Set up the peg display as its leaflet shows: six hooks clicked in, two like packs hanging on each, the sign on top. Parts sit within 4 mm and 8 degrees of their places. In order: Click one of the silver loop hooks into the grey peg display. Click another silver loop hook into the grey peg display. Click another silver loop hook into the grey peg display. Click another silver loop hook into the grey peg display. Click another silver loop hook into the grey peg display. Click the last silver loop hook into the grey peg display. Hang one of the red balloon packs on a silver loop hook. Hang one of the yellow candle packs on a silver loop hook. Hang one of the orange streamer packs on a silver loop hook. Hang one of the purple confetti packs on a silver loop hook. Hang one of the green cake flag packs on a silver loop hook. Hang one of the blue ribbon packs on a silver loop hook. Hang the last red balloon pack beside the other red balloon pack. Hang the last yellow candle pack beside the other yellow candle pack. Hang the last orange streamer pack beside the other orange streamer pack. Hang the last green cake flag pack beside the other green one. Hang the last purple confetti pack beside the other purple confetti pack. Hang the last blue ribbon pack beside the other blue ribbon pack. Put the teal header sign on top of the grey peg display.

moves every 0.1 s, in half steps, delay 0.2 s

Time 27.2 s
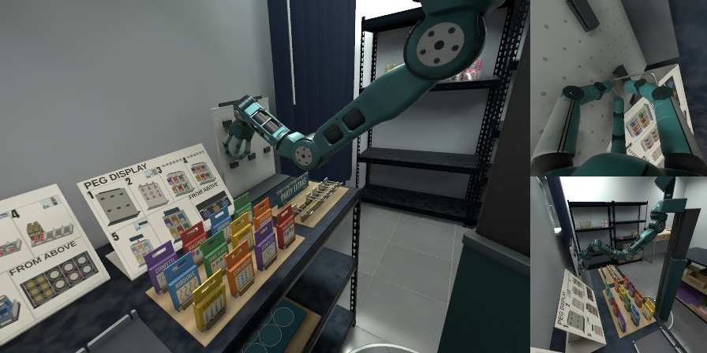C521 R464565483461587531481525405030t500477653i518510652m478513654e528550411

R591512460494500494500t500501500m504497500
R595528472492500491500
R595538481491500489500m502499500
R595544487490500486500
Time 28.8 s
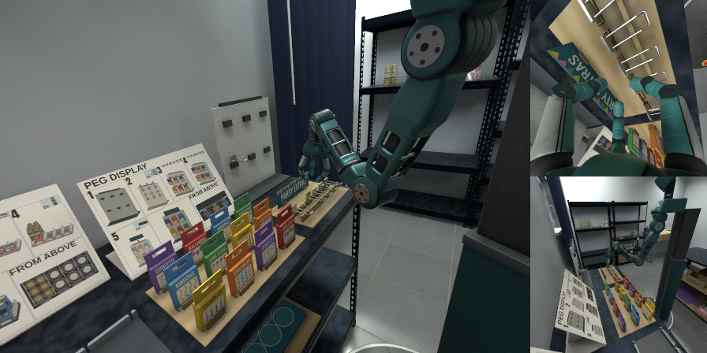C521 R538592467487599510486508401040t500472652i524514652m475514652e566575395

hold
hold
hold
R498514499
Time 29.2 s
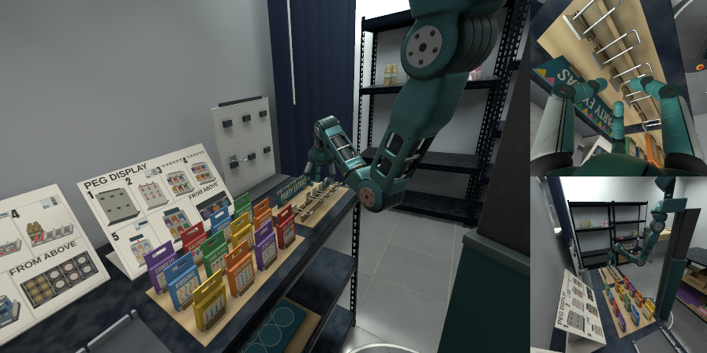C521 R541597467489599509486507401040t500472652i524514652m475514652e568576393

R498528499
R499532497
R501528498t500502500i498499500m502499500
R500524500t500508500i496497500m507496500
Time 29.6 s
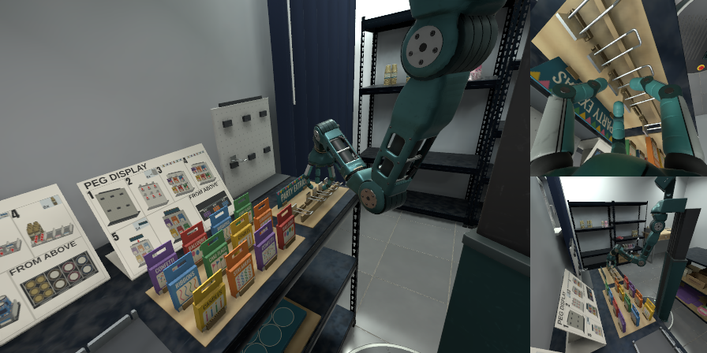C521 R541601466489599508486507401040t500472652i524514652m475514652e568577392

R500522500t500509500m504498500
R500514500t500499500i496497500m502499500
R500508500500498500500i496497500m500500499
Rt500503499i500500499m502499499
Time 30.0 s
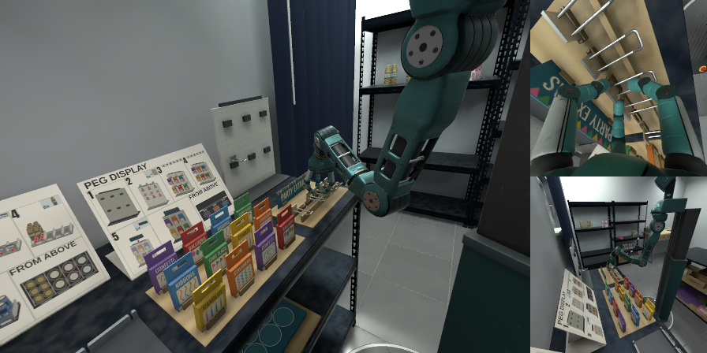C521 R541606466489599509486507401032t500476653i520512652m478513653e569578389

Rt500508498i497498498m505497498
Rt500511497i494496496m508495497
Rm509495497
R501498498
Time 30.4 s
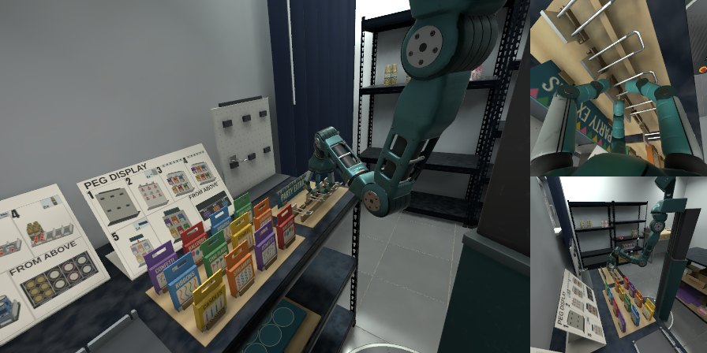C521 R541606467489599509487507401030t500476653i517510651m478513652e569578389

R501482498i498499500m509494497
R498462499
R487438508502502501500
R471424518503502503500
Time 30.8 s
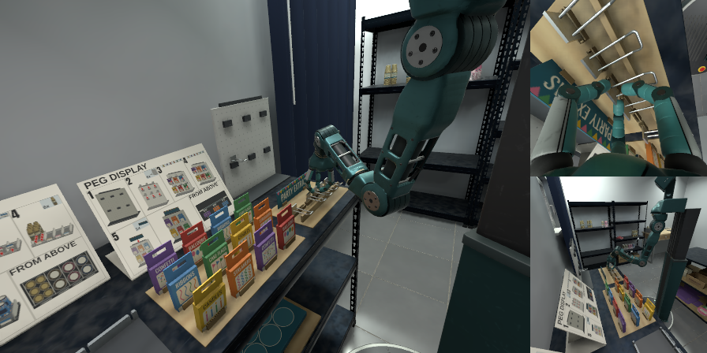C521 R541602466489599509487507401025t500477652i512507649m478513653e569577390

R450422532504500506500
R431430543506500508500
R419436549506500508500
R419438549506500508500
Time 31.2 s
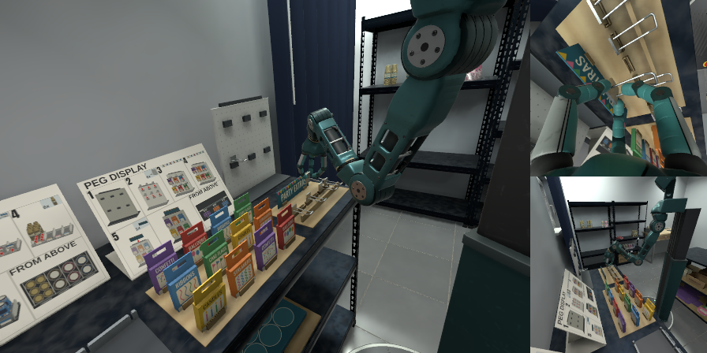C521 R533589471486598511486509401025t500478652i512507649m478513653e564574398

R419440549507500511500
R419440549509500511500
R419440549508500509500
R419444549508500509500
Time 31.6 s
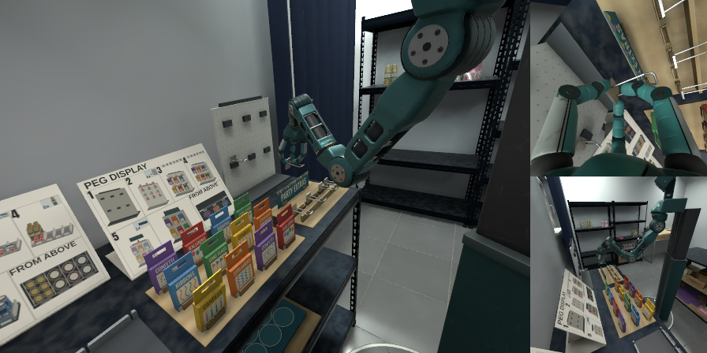C521 R516576482479597516485513402025t500478652i512507649m478513653e553565410

R418450551508500509500
R420458552506500508500
R425474549504500506500
R431490549
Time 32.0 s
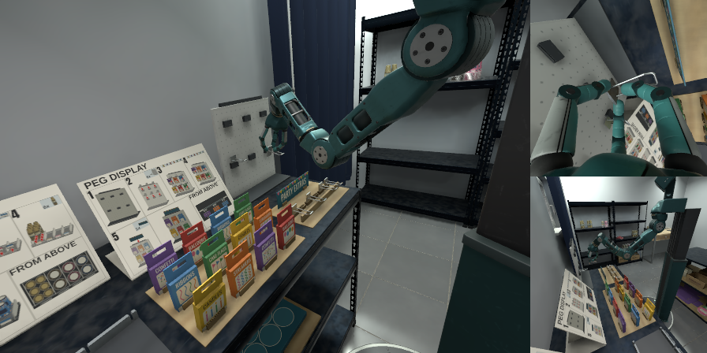C521 R498564493474594520484517403025t500478652i512507649m478513653e543553419

R446502541503500503500
R460506531
R480506517
hold
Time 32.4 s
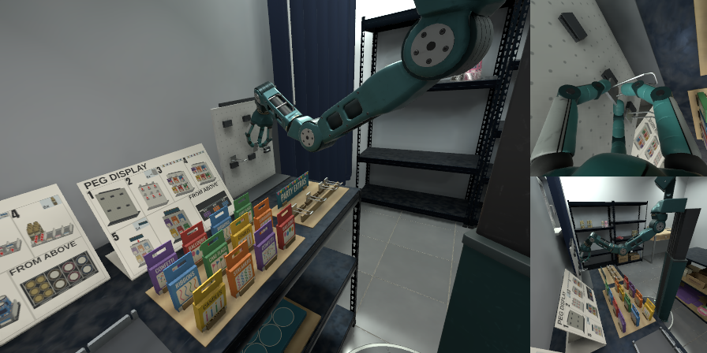C521 R485563502472594521484517403025t500478652i512507649m478513653e535541425

R502500501
hold
R499500502
R496504507500496500500
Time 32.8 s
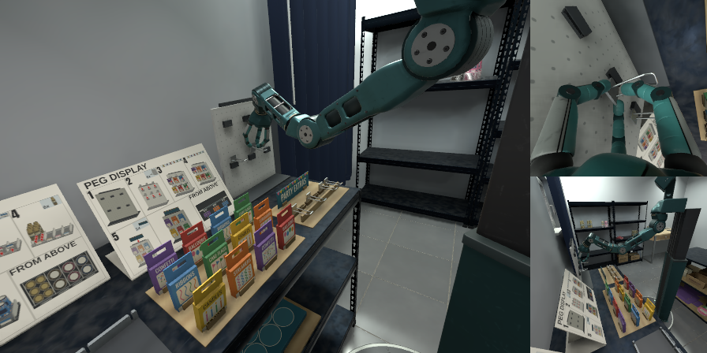C521 R483563504471593522484518403025t500478652i512507649m478513653e534539426

R492508512497494501500
R495514509
R498516506499498502500
R497514503
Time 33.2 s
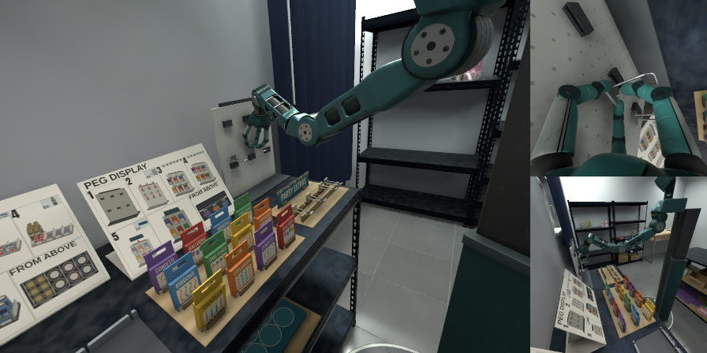C521 R482564505471593520486517402025t500478652i512507649m478513653e534538427

R494510504
R492508506t500506498m511495496
R491508508
R494510504
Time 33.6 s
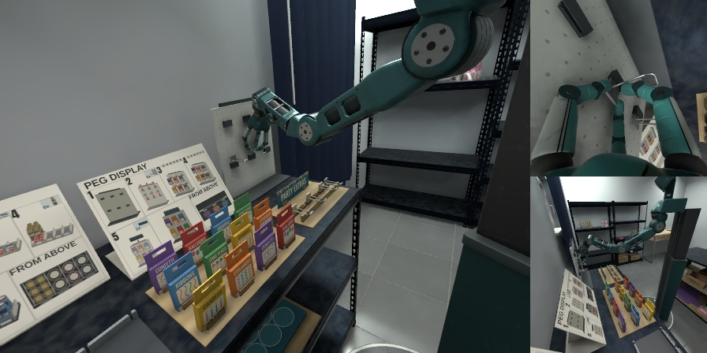C521 R481567506470593520487517402025t500478652i512507649m478513653e534538427

R497512503
hold
R499506502
hold
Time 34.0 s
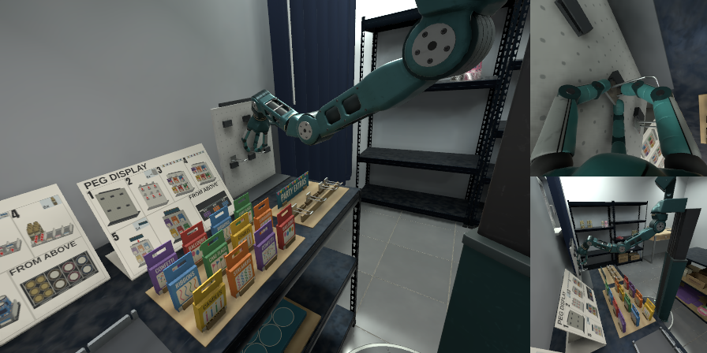C521 R480569507470593520487517402025t500477653i512507649m478513653e533537427

hold
R499504502t500504499m505498498
Rt500501500m501500500
Rt500499500i501501500m499500500
Rt500498500i502501500m499501500
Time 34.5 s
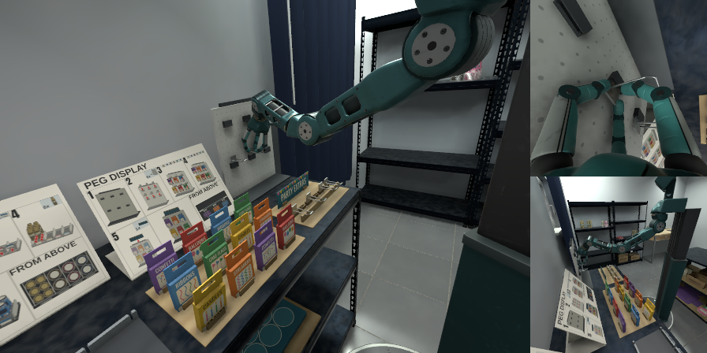C521 R480569507470593520487517402025t500477653i512507649m478513653e534537427

Rt500498499i503502500m498501499
Rt500497500i503502501m497502500
Rt500496499i504502500m495503500
R499502502t500497500i504502501m494503501
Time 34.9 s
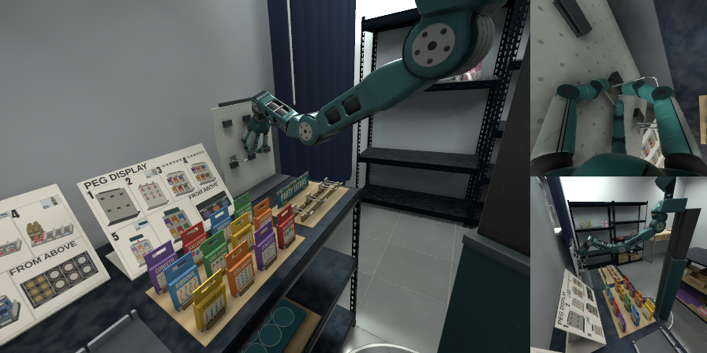C521 R480569507470593520487517402028t500474653i513507649m477513653e534537427

Ri505503501m494504501
R500500500m494504501
R500496500t500498501i505503502
R500492500t500499500m494503501
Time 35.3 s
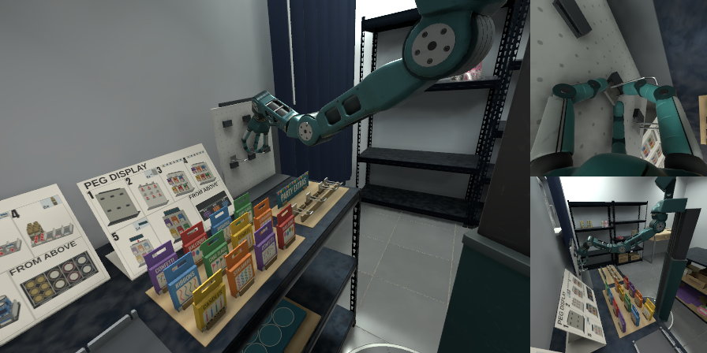C521 R481569507470593520487517402033t500472652i515508648m476514652e534537427

R500484500i504502502m495503501
R500478500t500504500i505503504m500500501
R497480501503502503500t500510500i498499503m508496500
R496488501506502506500t500513500i493496502m511494500
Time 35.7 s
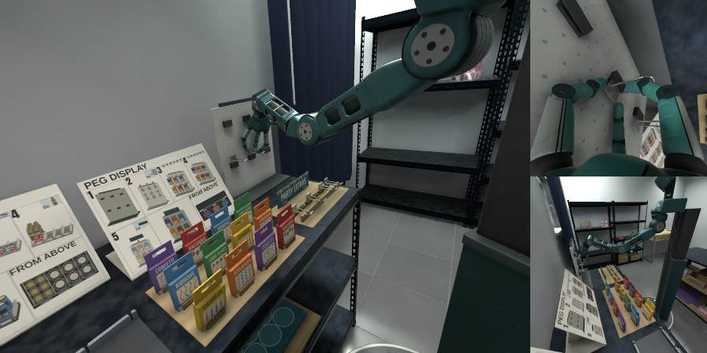C521 R481568506470593520487517402040t500470653i519511650m472516653e534537427

R496494501509504511500t500512500i491495500m512493500
R496494501513504513500t500506499m511494499
R497494501511504512500t500504499m506497499
R498494499508502509500i497498498m503498498
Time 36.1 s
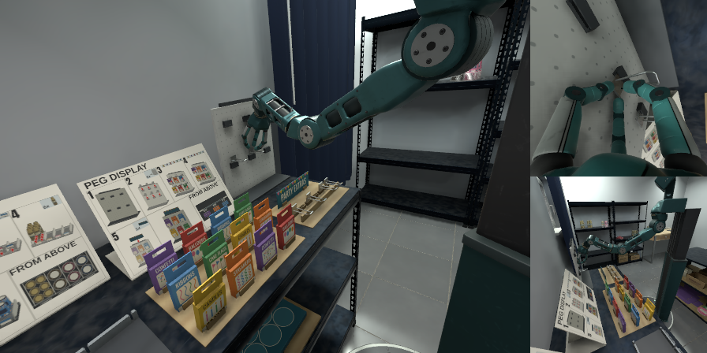C521 R480565507465590526484521404018t500485653i514508653m483510653e534539426

R500496500504502506500t500505498i493496497m505497497
Rt500500499i498499499m501499500
Rt500502499i496498498m504498498
Rt500503498i495497497m506497497
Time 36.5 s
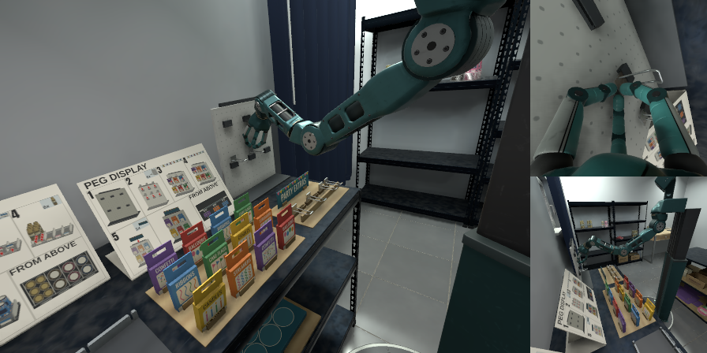C521 R479564507460587531481525405006t500489651i509505651m489506651e536544424

R500500500
R497506501t500503499
R495514503m503498499
R496514501t500498501i501501501m499501501
